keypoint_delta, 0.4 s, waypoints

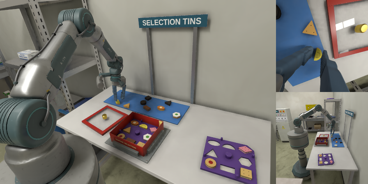R -204 557 959, -13 99 -6, -93 -14 -35, 28. Base. Camera 611, -5 48 88, 99 11 0

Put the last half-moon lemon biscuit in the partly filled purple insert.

R487503515499501501500500500 B500500500
